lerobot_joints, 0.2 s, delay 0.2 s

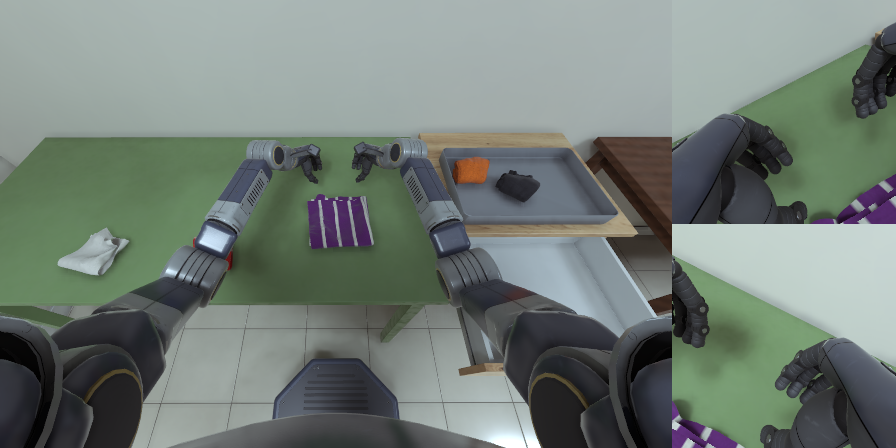R joints 6 47 -24 50 33 -50 7, 700 -68 899, 4 35 -94, 99 12 8, 37, tips 15 21 125, 21 73 125, 4 73 125, -13 73 122, -27 75 110. L joints 9 48 -34 51 37 -48 11, 694 61 899, 4 -35 -94, -99 12 -9, 37, tips 15 -21 124, 21 -73 125, 4 -73 125, -12 -73 122, -27 -75 109. Torso joints 642. Base. Head 0 56. Camera 111 0 1490, 55 0 -83, 0 -100 0
{"right_j1.pos": 5.7, "right_j2.pos": 47.0, "right_j3.pos": -24.4, "right_j4.pos": 49.6, "right_j5.pos": 32.8, "right_j6.pos": -49.9, "right_j7.pos": 6.8, "right_grip.pos": 38, "right_thumb_x.pos": 15.4, "right_thumb_y.pos": 21.1, "right_thumb_z.pos": 124.7, "right_index_x.pos": 21.1, "right_index_y.pos": 72.5, "right_index_z.pos": 125.3, "right_middle_x.pos": 4.1, "right_middle_y.pos": 72.8, "right_middle_z.pos": 125.1, "right_ring_x.pos": -12.8, "right_ring_y.pos": 72.6, "right_ring_z.pos": 122.1, "right_little_x.pos": -27.2, "right_little_y.pos": 74.9, "right_little_z.pos": 109.5, "left_j1.pos": 9.3, "left_j2.pos": 47.6, "left_j3.pos": -34.3, "left_j4.pos": 51.2, "left_j5.pos": 36.7, "left_j6.pos": -48.2, "left_j7.pos": 11.1, "left_grip.pos": 38, "left_thumb_x.pos": 15.1, "left_thumb_y.pos": -20.9, "left_thumb_z.pos": 124.3, "left_index_x.pos": 21.0, "left_index_y.pos": -72.8, "left_index_z.pos": 124.9, "left_middle_x.pos": 4.0, "left_middle_y.pos": -72.7, "left_middle_z.pos": 125.1, "left_ring_x.pos": -12.4, "left_ring_y.pos": -73.2, "left_ring_z.pos": 121.6, "left_little_x.pos": -27.2, "left_little_y.pos": -74.5, "left_little_z.pos": 109.5, "t1.pos": 641.8, "forward.pos": 0.0, "left.pos": 0.0, "turn_left.pos": 0.0, "pan.pos": -0.1, "tilt.pos": 56.0}

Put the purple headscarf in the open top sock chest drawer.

{"right_j1.pos": 5.8, "right_j2.pos": 46.7, "right_j3.pos": -24.5, "right_j4.pos": 50.1, "right_j5.pos": 32.7, "right_j6.pos": -50.0, "right_j7.pos": 7.0, "right_grip.pos": 38, "right_thumb_x.pos": 15.3, "right_thumb_y.pos": 21.2, "right_thumb_z.pos": 124.7, "right_index_x.pos": 21.2, "right_index_y.pos": 72.3, "right_index_z.pos": 125.3, "right_middle_x.pos": 4.2, "right_middle_y.pos": 73.0, "right_middle_z.pos": 124.9, "right_ring_x.pos": -12.7, "right_ring_y.pos": 72.6, "right_ring_z.pos": 122.0, "right_little_x.pos": -27.5, "right_little_y.pos": 74.7, "right_little_z.pos": 109.7, "left_j1.pos": 9.5, "left_j2.pos": 47.4, "left_j3.pos": -34.4, "left_j4.pos": 51.8, "left_j5.pos": 36.5, "left_j6.pos": -48.4, "left_j7.pos": 11.4, "left_grip.pos": 38, "left_thumb_x.pos": 14.8, "left_thumb_y.pos": -20.4, "left_thumb_z.pos": 124.3, "left_index_x.pos": 21.0, "left_index_y.pos": -72.7, "left_index_z.pos": 124.9, "left_middle_x.pos": 4.0, "left_middle_y.pos": -72.2, "left_middle_z.pos": 125.3, "left_ring_x.pos": -12.7, "left_ring_y.pos": -72.7, "left_ring_z.pos": 122.0, "left_little_x.pos": -27.1, "left_little_y.pos": -74.6, "left_little_z.pos": 109.5, "t1.pos": 641.8, "forward.pos": -79.1, "left.pos": -5.9, "turn_left.pos": -0.2, "pan.pos": -0.1, "tilt.pos": 56.0}
